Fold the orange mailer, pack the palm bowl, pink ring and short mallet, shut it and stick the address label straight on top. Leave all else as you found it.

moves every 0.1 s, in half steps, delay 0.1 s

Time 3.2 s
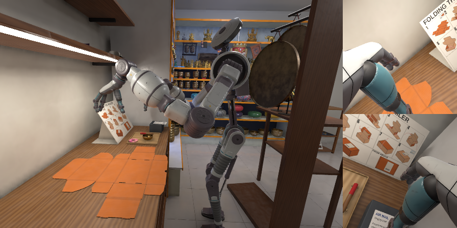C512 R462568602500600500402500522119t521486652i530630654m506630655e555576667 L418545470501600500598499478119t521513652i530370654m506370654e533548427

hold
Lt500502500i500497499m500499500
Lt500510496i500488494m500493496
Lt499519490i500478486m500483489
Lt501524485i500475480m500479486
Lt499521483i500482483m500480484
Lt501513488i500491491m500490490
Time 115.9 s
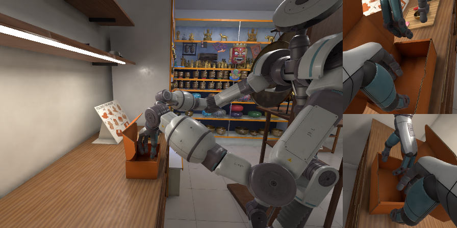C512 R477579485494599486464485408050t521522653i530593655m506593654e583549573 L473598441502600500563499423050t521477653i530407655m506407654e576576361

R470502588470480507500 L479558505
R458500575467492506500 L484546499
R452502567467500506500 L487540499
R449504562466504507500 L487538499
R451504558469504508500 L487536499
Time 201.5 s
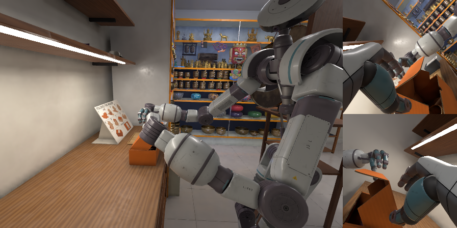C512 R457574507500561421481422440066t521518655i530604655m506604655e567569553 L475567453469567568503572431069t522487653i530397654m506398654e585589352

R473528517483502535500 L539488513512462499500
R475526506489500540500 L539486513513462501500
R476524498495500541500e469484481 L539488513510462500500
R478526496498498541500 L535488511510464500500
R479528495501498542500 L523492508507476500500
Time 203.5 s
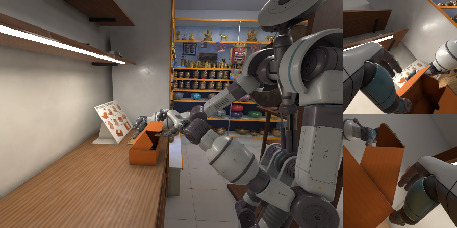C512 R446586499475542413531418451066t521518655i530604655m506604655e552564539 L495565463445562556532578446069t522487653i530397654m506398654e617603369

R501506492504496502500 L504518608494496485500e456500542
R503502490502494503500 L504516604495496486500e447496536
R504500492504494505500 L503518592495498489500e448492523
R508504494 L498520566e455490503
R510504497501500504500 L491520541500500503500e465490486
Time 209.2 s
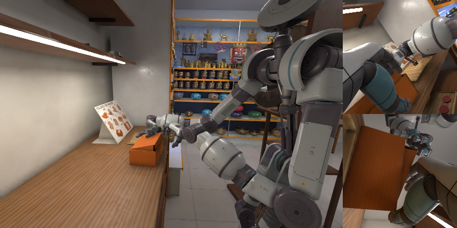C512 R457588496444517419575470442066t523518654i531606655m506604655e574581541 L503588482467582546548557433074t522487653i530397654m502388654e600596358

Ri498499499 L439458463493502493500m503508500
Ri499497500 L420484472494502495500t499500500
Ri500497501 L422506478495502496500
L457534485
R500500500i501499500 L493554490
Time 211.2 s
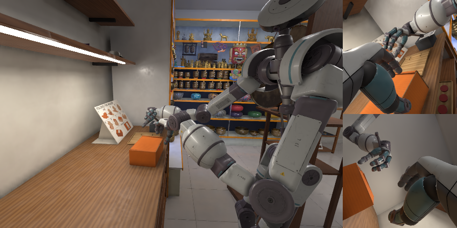C512 R456577532461539417544429445065t523518654i530603654m506604655e565564557 L491585487481592534545539420069t521487653i530398655m506398655e573587366

L509458590479520488500
L507472557487512492500
L504490522
hold
hold
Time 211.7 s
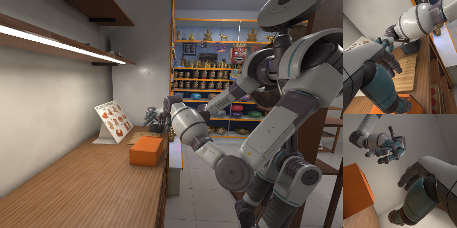C512 R456578532461540417544429446065t523518654i530603654m506604655e565565557 L493579501490597523538525411069t521487653i530398655m506397655e559580378

hold
hold
L498504501
R500502500
R500502500
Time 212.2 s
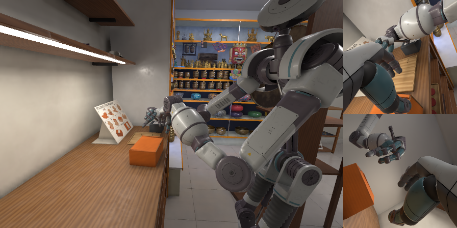C512 R456577532461540417544429445065t523518654i530603654m506604655e565565557 L492579501490597524538526411069t521487653i530398655m506397655e559580378

hold
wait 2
Rt500499500i500502500
Rt500492501i500508502m500504501
Rt499481501i500513502m500513501
Rt499474498i500520499m500521500
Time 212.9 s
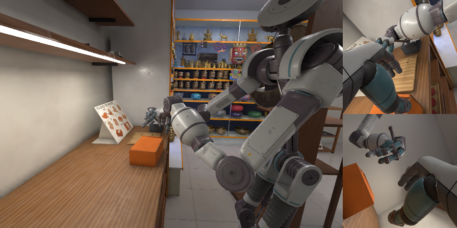C512 R456578532461540417544429445081t523509655i530612656m506609656e565564557 L492579501490597524538526411069t521487653i530398655m506397655e560580377

Rt499478497i500518497m500521499
Rt499486497
hold
hold
hold
R531498519496512495500t500503501i500493501m500497500e562528531 L489500481496504498500e480480475
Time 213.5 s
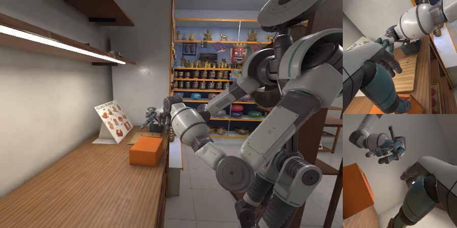C512 R456578532461540417544429445119t521487652i530630653m506630655e565564557 L492579501490597524538526411069t521487653i530398655m506397655e560580377

R563494536491524491500t500507501i500490501m500493500e620554546 L476500460492508499500e466466460
R587492548489530488500t500510501i500488501m500490500 L468498446489510498500
R590486549487532489500t500511500i500490500m500489500 L470496445489510498500
R589488551486534491500t500510500i500490500m500489500 L467498440488508497500
R589490551485534489500t500510500i500489500m500489500 L465500439488510497500
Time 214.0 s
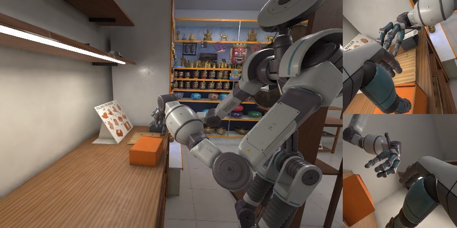C512 R473576542447539425525422442097t521499653i530614655m506618655e599578567 L486578490493598517532518407069t521487653i530398655m506397655e552572368

R589488551485534489500t500510500i500489500m500490500e651534507 L464500440488510497500
R591488550485536489500t500511500i500489500m500490500 L465498441488510497500
R589488551486536488500t500511500i500489500m500489500 L465498441488508497500
R586490554486534488500t500511500i500489500m500489500 L465498441488510497500
R578492557486534491500t500510500i500489500m500489500e618512479 L465498441488510497500
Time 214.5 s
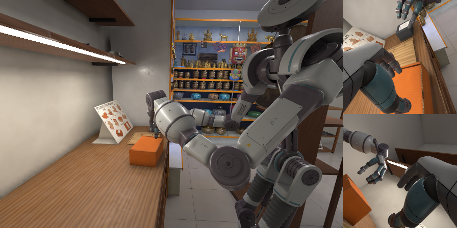C512 R495573556430538440498415448064t521515653i530597655m506601655e636585566 L477578474496600507524508403069t521487653i530398655m506397655e546564361

R568500559486534491500t500509500i500489500m500489500 L465500441488510497500
R555506562486534488500t500509500i500489500m500489500 L465502441486508498500
R544508567486534488500t500509500i500495500m500489500 L465498441486508498500
R536514570486536488500t500510500i500496500m500495500e564502473 L465498441488510497500
R530520572489536488500t500499500m500499500e557500476 L467500440488510497500
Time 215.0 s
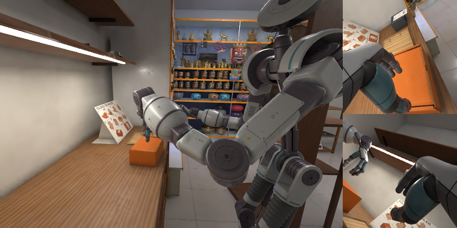C512 R509574574419541458474411463033t521529653i530582655m506583655e659586560 L468578458499600496516496401069t521487653i530398655m506397655e542556356

R523520572489536488500t501505499i500494499m500497499e548498480 L465498441488510497500
R521520574489536488500t500501500i500499500m500498500e543498481 L465498441488510497500
R519522570489536488500t500501500m500499500e539498482 L465500441486510498500
R516524563489534488500t500506499i500497499m500498499e535496484 L465500441486508498500
R505524551489528491500t500501500i500501500m500499500 L474500457490506500500
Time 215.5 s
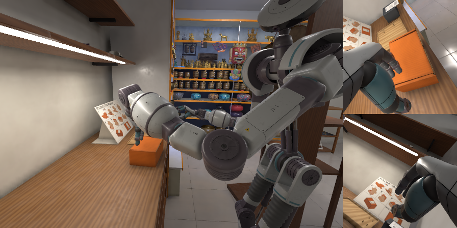C512 R515580593414547480455412484028t522533653i530580655m506581654e670585556 L460578442501599486506486401069t521487653i530398655m506397655e537548353

R495528541494520495500t500502500i500500499 L488500479
R482536526497512500500t500504499i500498499m500499500
R472536513498504504500t500500501i500502500m500501500
R465538503499502506500i500502501m500501500
R463540500501500504500 L500500500
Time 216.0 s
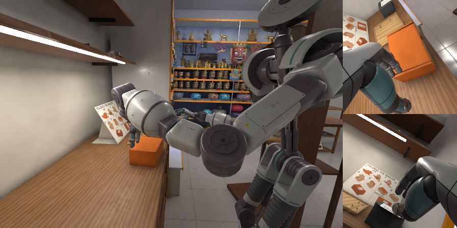C512 R512588601413548488453412494023t522536653i530579654m506580654e663590551 L457578438500598483504483402069t521487653i530398655m506397655e537547352

R462540498501500504500e452520485
R463538500499500506500e453518487
R473530500t500500499
hold
R497500500
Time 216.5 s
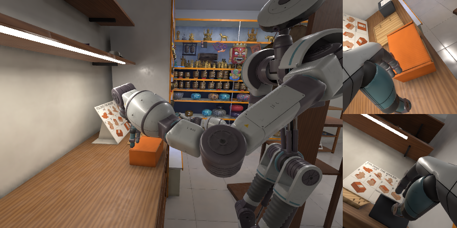C512 R503597601411544487457410494025t521535653i530580655m506581654e653594548 L457578438500598483504483402069t521487653i530398655m506397655e537547352

hold
hold
hold
hold
R501500502
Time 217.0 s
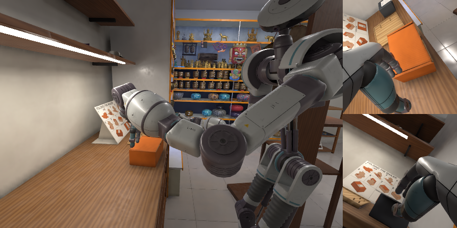C512 R503597601411544488456410494025t521535653i530580655m506581654e653593548 L457578437500598483504483402069t521487653i530398655m506397655e537547352

hold
hold
hold
R480504507t500501500i500498500m500498500
R462510513i500499500m499500500
R455508513t500506499i500496499m500498499
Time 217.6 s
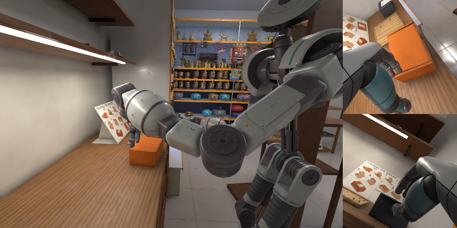C512 R501597602411544488456410494024t522535653i530579655m506580654e649594549 L457578437500598483504483402069t521487653i530398655m506397655e537547352

R462506505t500501500i500499500m500498500
R468502501t500502500i500498500m500499500
R473500500t501507499i500495499m500497500
R483498500t500498500i500501500m500501500
Rt500502500i500498500m500499500
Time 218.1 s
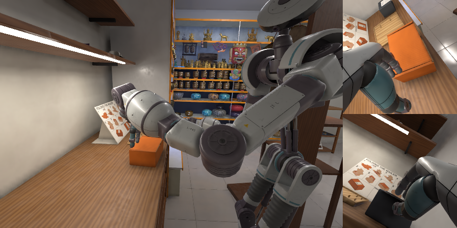C512 R492598603411544487456410494015t522541652i530575654m506578654e642594551 L457578437500598483504483402069t521487653i530398655m506397655e537547352

Rt499496501i500503501m500501500
hold
hold
hold
Rt500503500i500496500m500497500
Rt500505500i500495500m500496500
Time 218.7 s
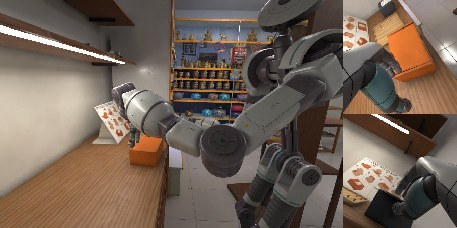C512 R492598603411544488456410494019t521538653i530577655m506578654e642594551 L457578437500598483504483402069t521487653i530398655m506397655e537547352

Ri500495500
Rt500504500i500495500m500496500
Rt500504500i500495500m500496500
Ri500494499m500496500
Rt500504500i500500499m500496500
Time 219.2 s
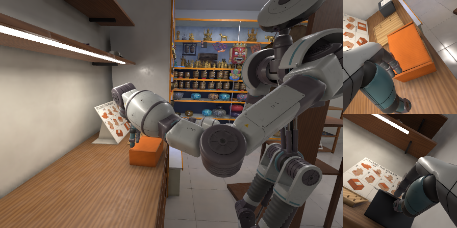C512 R492598603411544488456410494005t522545653i530570655m506571654e642594551 L457578437500598483504483402069t521487653i530398655m506397655e537547352

Rt500504500m500496500
Rt500504500m500501500
Rt500504500m500501500
Rt500503499i500498500m500498499
Rt501508497i500494498m500494498
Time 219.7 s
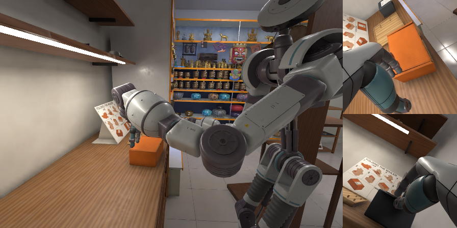C512 R492598603411544488456410494002t522549653i530571654m506571655e642594551 L457578438500598483504483402069t521487653i530398655m506397655e537547352

Rt501514494i500490496m500492497
Rt501515494i499490496
Rt501513495m501493497
Ri499490496
R500504500
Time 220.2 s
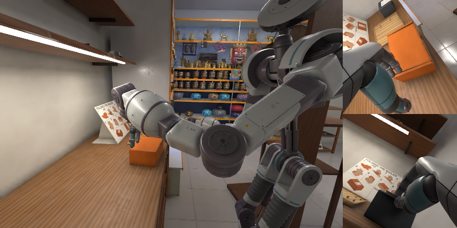C512 R492598603411544488457410494000t522552652i529570654m506570654e641594551 L457578437500598483504483402069t521487653i530398655m506397655e537547352

hold
hold
hold
R500498500e507494510
R500486500
R502472499
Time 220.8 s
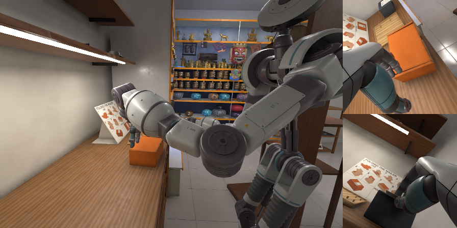C512 R491597603411544488457410494000t521552652i529570653m506569654e642593552 L457578437500598483504483402069t521487653i530398655m506397655e537547352

R507462500
R514450499
R520438500e535484524
R524432500e540480528
R526430501e541476529
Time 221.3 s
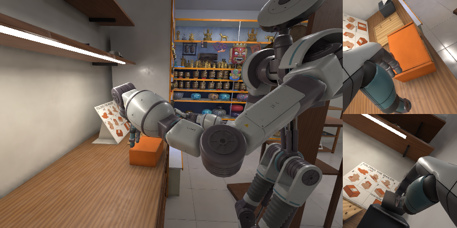C512 R495583603411545488456410494000t522553651i529569653m506568654e650590557 L457578437500598483504483402069t521487653i530398655m506397655e537547352

R520444500e530482520
R510470500e513492511
Re503500500
hold
hold
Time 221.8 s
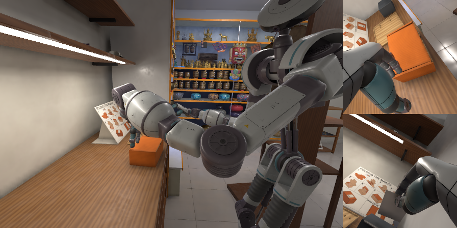C512 R498575603411544488456410494000t522553651i529569653m506568654e654587560 L457577437500598483504483402069t521487653i530398655m506397655e537547352

hold
hold
R502502499t501510496
hold
hold
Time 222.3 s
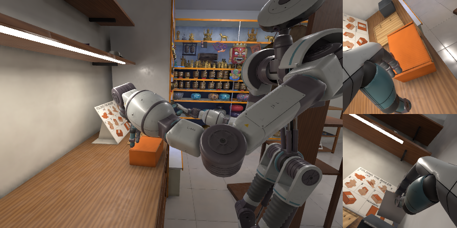C512 R498576603411544488456410494000t522553651i529569653m506568654e654587560 L457578438500598483504483402069t521487653i530398655m506397655e537547352

hold
R492494459
R484488417498502501500e519508479
R482486394497502500500
R484486393497502500500
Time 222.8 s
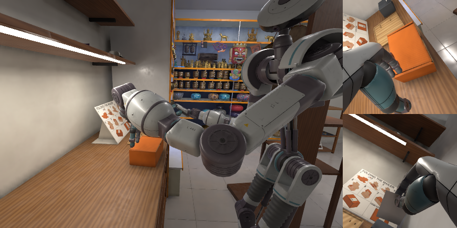C512 R495574590411544488456410496000t521553651i529568653m506568654e657588557 L457578438500598483504483402069t521487653i530398655m506397655e537547352

R482486394e516508481
R482486397497500502500e513504488
R482486397497500502500
R482486397496502501500
R482488397
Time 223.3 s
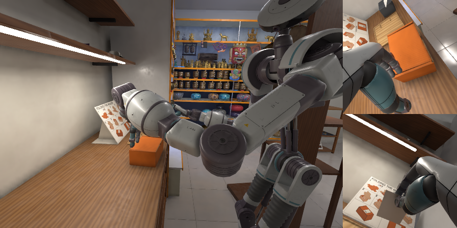C512 R490571563411544488456410499000t522553651i529568653m506568654e660588555 L457578438500598483504483402069t521487653i530398655m506397655e537547352

R483488399497500500500
R484490400496500501500
R486492402e482480540
R484496403498500501500e471482538
R482496404498502501500e464488531
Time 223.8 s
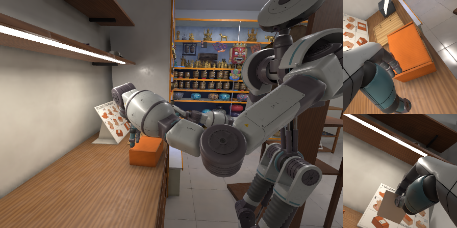C512 R486569537411543488456410501000t521553651i529568653m506568654e657583565 L457578438500598482504482402069t521487653i530398655m506397655e537547352

R482496404e457498516
R485500405497500500500e457506502
R483500406497500500500e455514488
R483500406497500500500e452522478
R483502406497500500500
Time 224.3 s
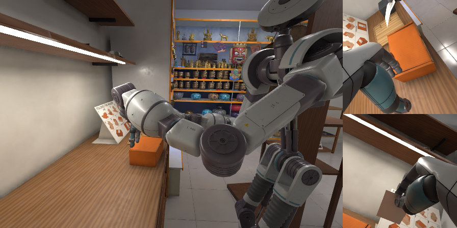C512 R481568512410543489457410504000t521553651i529568653m506568654e645585564 L457577438500598483504483402069t521487653i530398655m506397655e537546352

R485502407497500500500
R483496409496502501500e455530451 L500496500500500500500
R485500412e460532442
R487506421e469530444
R487508435
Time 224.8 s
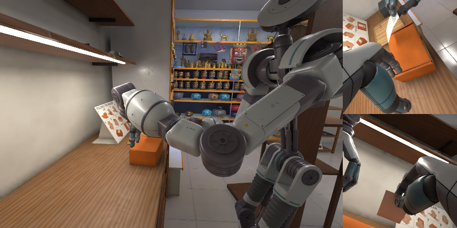C512 R477569489410543489456410507000t521553651i529568653m506568654e634594552 L457578437501598482504482402069t521487653i530398655m506397655e537547352

R489512454
R490516465
R492520471
R491518474 L500500500
R494512485
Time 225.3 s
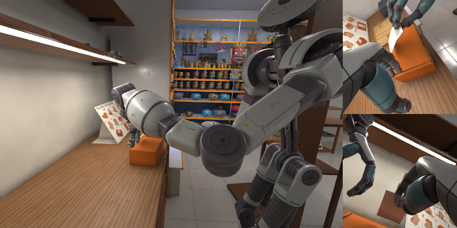C512 R474573479410543489456410507000t521553651i529568653m506568654e631597543 L457578438501598482504482402069t521487653i530398655m506397655e537547352

hold
Rt501509497i500491497m500494497
hold
hold
hold
